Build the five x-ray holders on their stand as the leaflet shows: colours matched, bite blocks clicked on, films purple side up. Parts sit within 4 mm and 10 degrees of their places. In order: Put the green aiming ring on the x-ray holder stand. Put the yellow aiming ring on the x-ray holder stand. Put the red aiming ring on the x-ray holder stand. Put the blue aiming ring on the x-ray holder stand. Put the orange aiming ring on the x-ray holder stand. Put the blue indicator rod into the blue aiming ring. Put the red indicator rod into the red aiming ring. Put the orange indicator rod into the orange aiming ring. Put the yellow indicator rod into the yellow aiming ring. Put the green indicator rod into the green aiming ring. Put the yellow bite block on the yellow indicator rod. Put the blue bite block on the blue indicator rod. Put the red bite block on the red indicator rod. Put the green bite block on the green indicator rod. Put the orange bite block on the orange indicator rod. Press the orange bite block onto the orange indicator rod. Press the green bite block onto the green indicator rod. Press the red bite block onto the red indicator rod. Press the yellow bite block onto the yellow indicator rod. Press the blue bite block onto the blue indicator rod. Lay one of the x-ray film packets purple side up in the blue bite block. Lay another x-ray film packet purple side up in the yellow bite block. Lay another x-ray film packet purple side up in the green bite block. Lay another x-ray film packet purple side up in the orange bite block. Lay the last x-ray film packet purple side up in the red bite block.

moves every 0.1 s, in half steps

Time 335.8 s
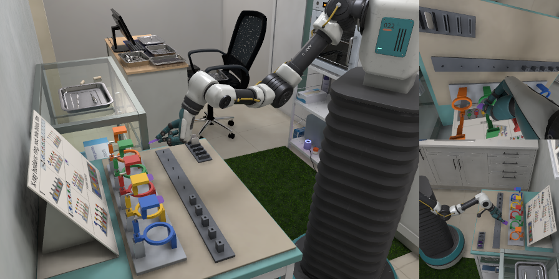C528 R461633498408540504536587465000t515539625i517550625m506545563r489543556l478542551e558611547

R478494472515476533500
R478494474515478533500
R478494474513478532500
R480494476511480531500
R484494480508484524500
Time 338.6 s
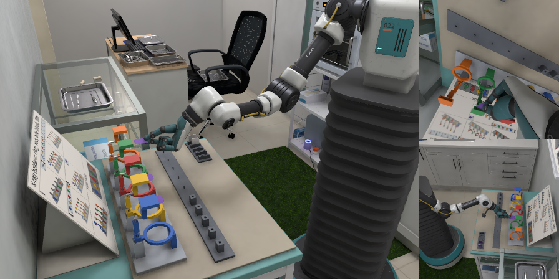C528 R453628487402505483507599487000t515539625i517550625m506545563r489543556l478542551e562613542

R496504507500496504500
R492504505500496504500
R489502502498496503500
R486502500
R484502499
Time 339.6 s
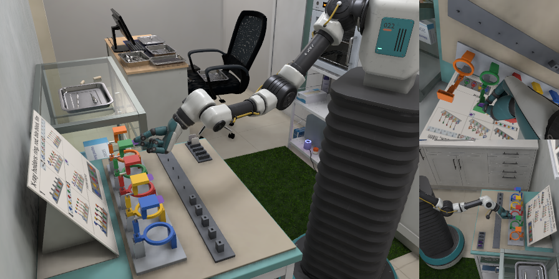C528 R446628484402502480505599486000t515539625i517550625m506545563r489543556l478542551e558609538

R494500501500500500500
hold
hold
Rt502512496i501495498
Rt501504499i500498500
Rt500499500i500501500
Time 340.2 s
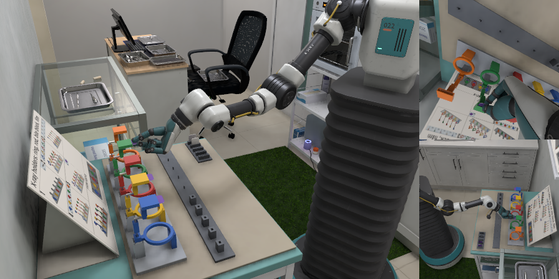C528 R445628484402502480505599486000t515538625i517551625m506545563r489543556l478542551e557608537

Rt500497500i499503501
Rt500496499i499505501
Rt500491499i497518501m500499505r500498504l501498504
Ri498513500m500498507r500499503l500499503
Rt500498500i499506499m500499508r500498506l501498505
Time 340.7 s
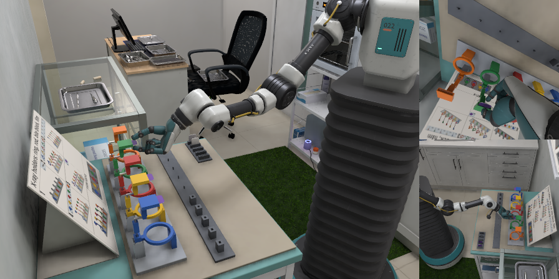C528 R445628484402502480505599486010t515529624i515564626m506543568r490542559l478540554e557608537

Rt500503500i500499499m500500505r500499504l500500503
Rm500501503r500500504l500500503
Rm500500502r500500502l500500502
Rm500500502r500500502
Rr500500502l501500501
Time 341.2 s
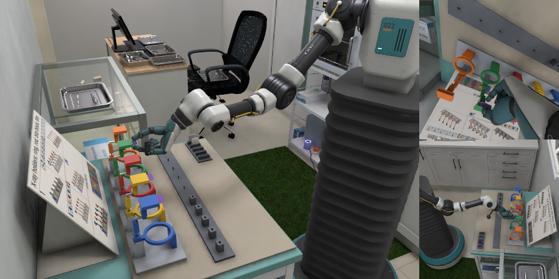C528 R445628484402502480505599486006t515532624i515562626m507543573r490541564l478540558e557608537

Rr500500502l501500501
hold
Rr500499501l500499501
hold
hold
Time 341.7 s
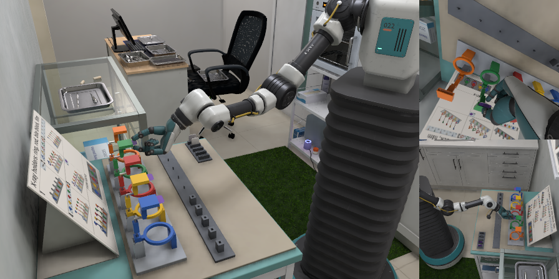C528 R445628484402502480505599486006t515532624i515562626m507543574r490540566l478539559e557608537

hold
hold
hold
hold
hold
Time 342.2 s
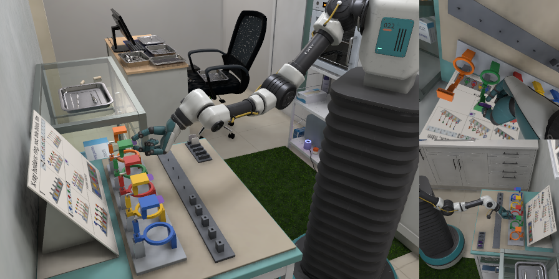C528 R445628484402502480505599486006t515532624i515562626m507543574r490540566l478539559e557608537

hold
R516502512
R532504520498502499500
R542506531496508491500
R537506535491514480500
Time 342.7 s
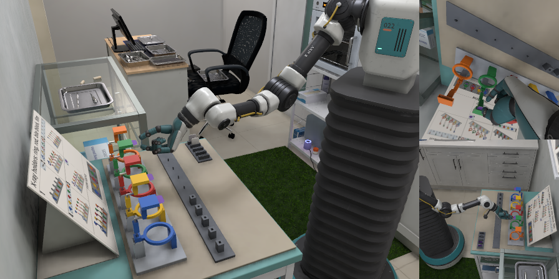C528 R451629487402505483508599485006t515532624i515562626m507543574r490540566l478539559e560612541

R530508538488518474500
R525512539486522470500
R524514541485522467500
R521512542485524467500
R521512542485524467500
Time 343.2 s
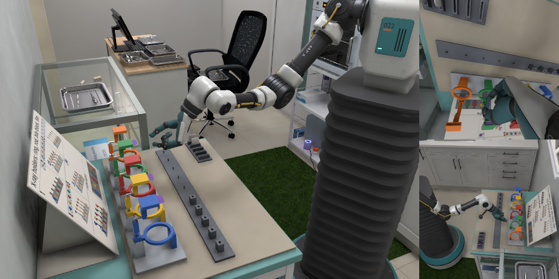C528 R457632496404527497527592472006t515532624i515562626m507543574r490540566l478539559e558612547

R521512542485524467500
R522512540485522467500
R521512542485522467500
R521512542485522467500
R520512543485524467500
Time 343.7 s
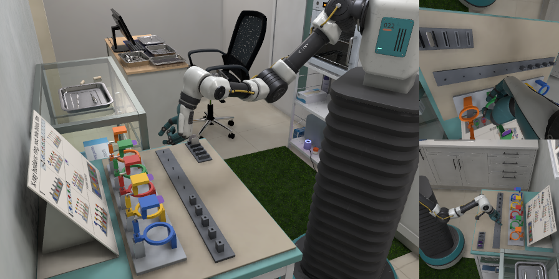C528 R463635506417555510545576453006t515532624i515562626m507543574r490540566l478539559e554609555

R520514543484524466500
R520514543485522467500
R520514543485522467500
R520512543485522467500
R520514543484524466500
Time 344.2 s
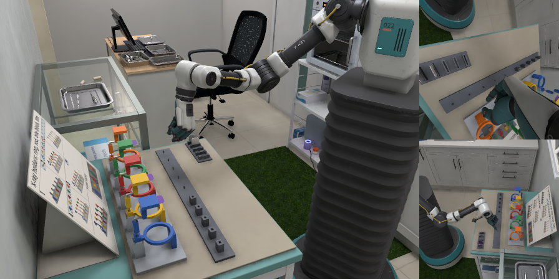C528 R468638515436575516552558437006t515532624i515562626m507543574r490540566l478539559e548604565

R520514543484524466500
R518514542485522467500
R519514545485522467500
R519516545485522467500
R519516545484522469500
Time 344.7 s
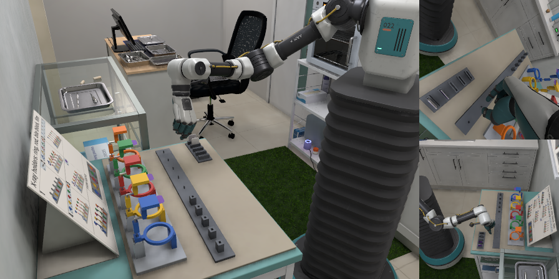C528 R475642525465592515550532420006t515532624i515562626m507543574r490540566l478539559e544597577

R520516543485522467500
R519516545485524467500
R519516545484524466500
R519518545485522467500
R519518545485522467500
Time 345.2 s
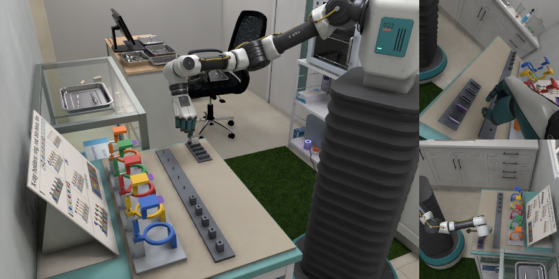C528 R480645534491599508541511409006t515532624i515562626m507543574r490540566l478539559e543591586

R521518546485522467500
R520516543484522469500
R517516541487520473500
R513514532491516477500
R507510523494510484500
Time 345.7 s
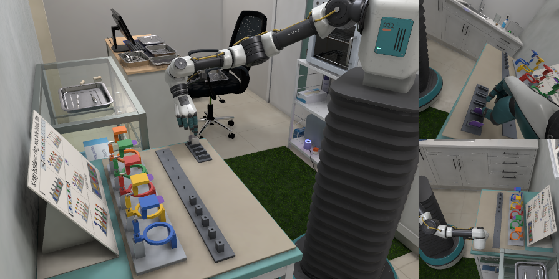C528 R485649543516599497525493403006t515532624i515562626m507543574r490540566l478539559e542588590

hold
R500504504498502496500
hold
R500504504
hold
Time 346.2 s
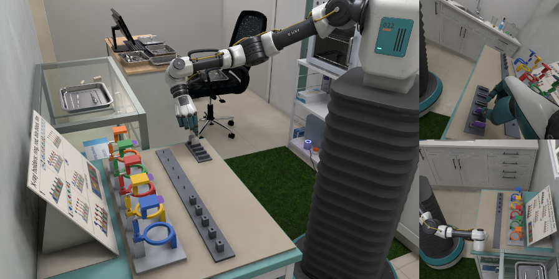C528 R486649544520598494522490403006t515532624i515562626m507543574r490540566l478539559e542587589

hold
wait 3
R496504502
R496506502
R497506501
hold
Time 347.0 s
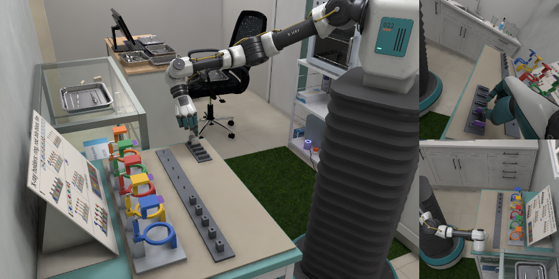C528 R486649544520598495522490403006t515532624i515562626m507543574r490540566l478539559e542588589

hold
hold
R492518505
R490532505
R492542502
R494538501
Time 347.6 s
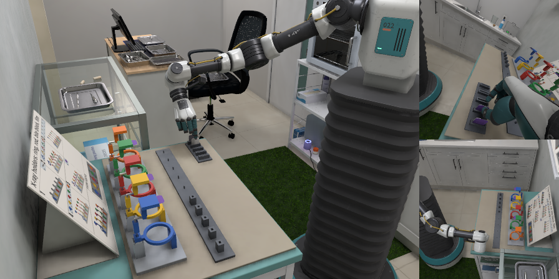C528 R485654544520598494522490403006t515532624i515562626m507543574r490540566l478539559e541589584

R496528502
hold
hold
Rt500504500i501494500
hold
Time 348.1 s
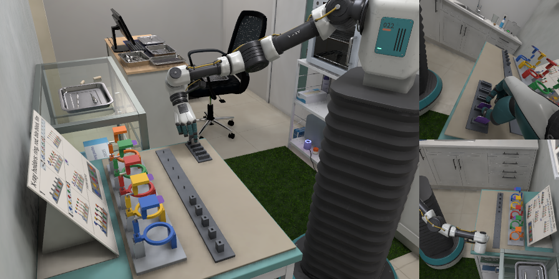C528 R485657544520598494522490403005t515532624i515562626m507543574r490540566l478539559e541590581

Rt500504500i501494500
Rt500504500i501494500
Rt500504500i501494500
Rt500504500
Rt500501500
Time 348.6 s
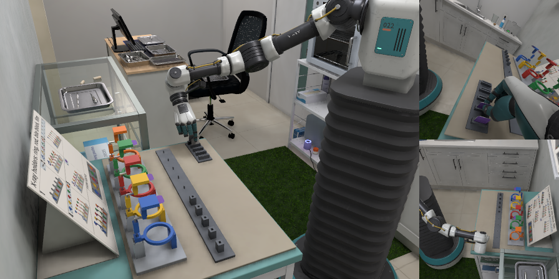C528 R485657544520598494522490403000t515538625i517553626m507543574r490540566l478539559e541590581

Rt501505498i501493498r500500499
Rt501509496i501489496m500500497r500500497l501501498
Rt501512495i502487495
R498502503m500500497r500500497l501501497
R498496503t501512496m500500497r500500497
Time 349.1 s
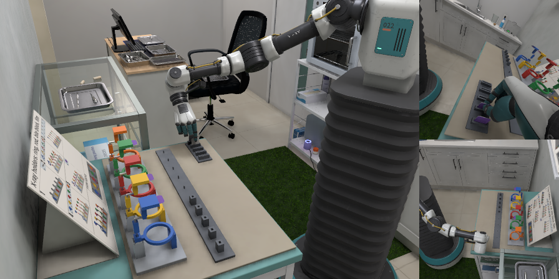C528 R485657544520598494522490403000t515539624i517550625m507543571r490540563l479540557e541590581

R497490505m500500497l501500498
R495484504m500500497r500500497l500500498
R496478502
R496476502t502512496m500500497r500501497l500500498
R498478503
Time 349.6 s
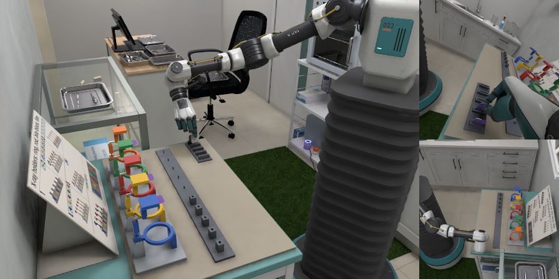C528 R485651544520598495522490403000t515539624i518551625m507543566r490540559l479540554e541589586

Rm500500497r500501498l500501498
R498496503
hold
Rm500501499r500501499l500501499
hold
hold
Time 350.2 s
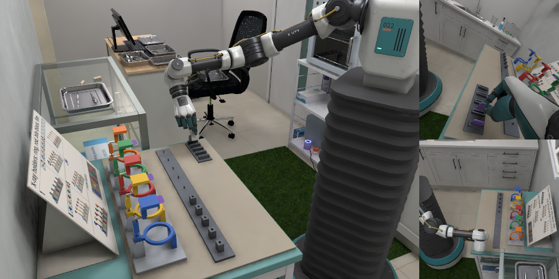C528 R485649544520598495522490403000t515539624i518551625m507544563r490542557l478542551e541588587

R493502500501496506500m500501500r500501499
R489498495502492511500
R482494487507486519500
R478490482511480524500
R476488478512478529500
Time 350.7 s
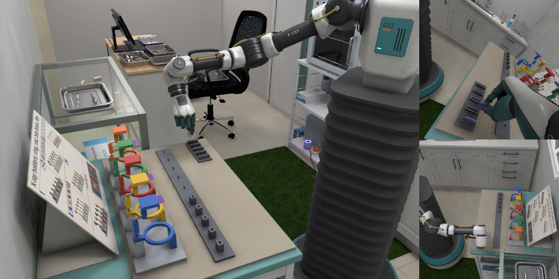C528 R482648541507600501533499406000t515539624i518551625m507545563r490543556l478542551e541588586

R474488477513476532500
R475488480513476532500
R476488478513476532500
R475488480513476532500
R476488478513476532500
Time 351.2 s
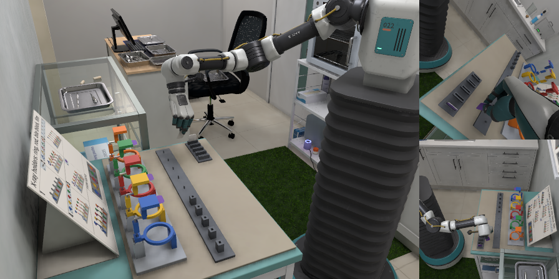C528 R474644535479597511549520415000t515539624i518551625m507545563r490543556l478542551e542591583

R475488480513476532500
R476490478513476532500
R475490480513476532500
R477490481511476531500
R477490481513476532500
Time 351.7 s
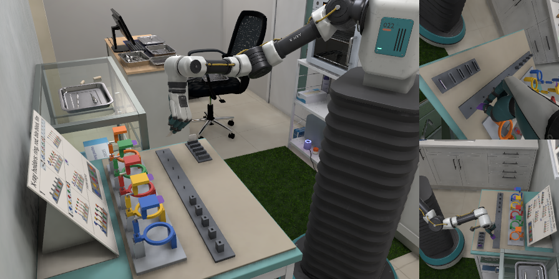C528 R467640529451586513556543429000t515539624i518551625m507545563r490543556l478542551e543595578

R477490481513474532500
R477492481513476532500
R474490481513476532500
R474492481513476532500
R476492482513476532500
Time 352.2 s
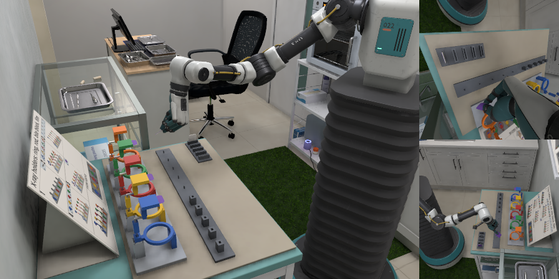C528 R461637524430570510555563445000t515539624i518551625m507545563r490543556l478542551e546600572

R476492482513476532500t503512496
R476492482513476532500
R473490483513476532500
R475492484513476532500
R475494484513476532500
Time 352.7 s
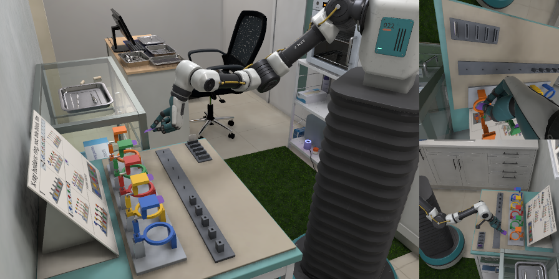C528 R453633518411546499543583465000t516539624i518551625m507545563r490543556l478542551e549604568

R475494484513476532500
R472492485513476532500
R472492485511476531500
R474492486511476531500
R475494487511478528500
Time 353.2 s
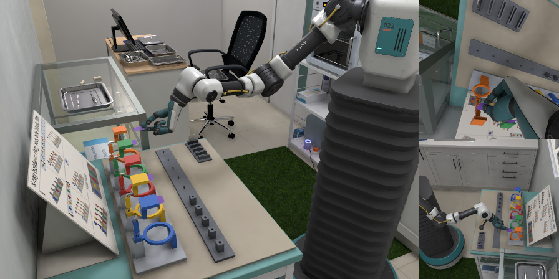C528 R446629512404522484525595482000t516539624i518551625m507545563r490543556l478542551e552608565

R480496490509484523500
R487498494506490516500
R494500498
R498500503501498503500
R500502504
hold
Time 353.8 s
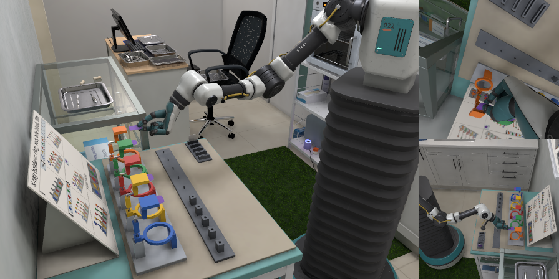C528 R444628510403514478517598487000t516539624i518551625m507545563r490543556l478542551e553609563

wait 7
R501502506
hold
hold
hold
R493502503
R486502500497498501500
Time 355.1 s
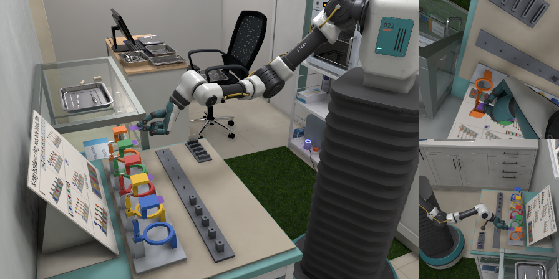C528 R443628510403514478517598487000t516539624i518551625m507545563r490543556l478542551e553608563

R481502497
R481502497
R478502493500502500500
R475502491
R473502490500504500500
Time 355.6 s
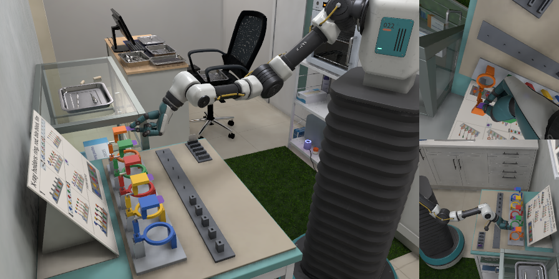C528 R438628508403514478517598486000t516539624i518551625m507545563r490543556l478542551e550606557

R476502489500504500500
R485504493
hold
hold
hold
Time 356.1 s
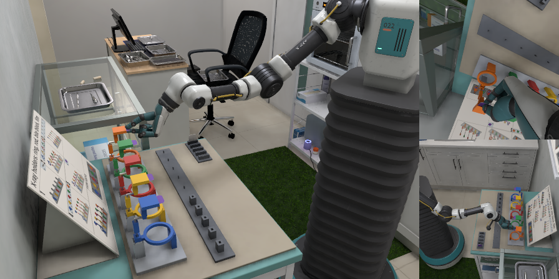C528 R435628506403514480517598486000t516539624i518551625m507545563r490543556l478542551e549604552

R498502506
hold
R500502504
hold
hold
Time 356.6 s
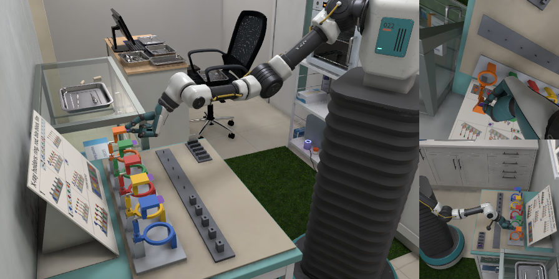C528 R435628506403514480517598486000t516539624i518551625m507545563r490543556l478542551e548604552

Rt504513496i501490496
Rt502508498i500494498
Rt500501500i500499500
Rt500498500i500501500
Rt500496500i500503500
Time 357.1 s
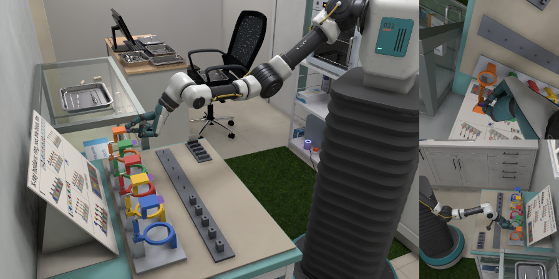C528 R435628506403514480517598486000t516537625i518551626m507545563r490543556l478542551e549604552

Rt500493500i499512501m500499502r500499501l500499501
Rt500493499i498516500m500499505r500497503l500500503
Rt500496500i498514500m500498507r500498506l500499504
Rt499500500i499503498m500499507
Rt500502500i500498499m500499504r500500503l501497504
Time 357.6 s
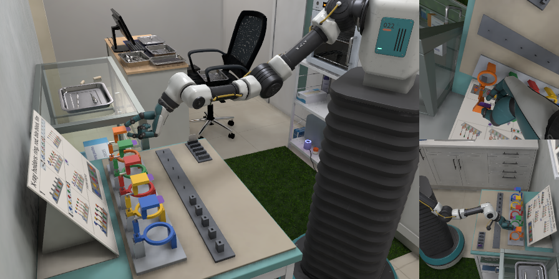C528 R435628506403514480517598486008t515531624i516564626m507543571r490540562l478540555e548604552

Rm500500502r500500502l501498503
Ri500498500m500500502r500500502l501499503
Rr500500502
Rm500501502r500500502
Rr500500502l500500501
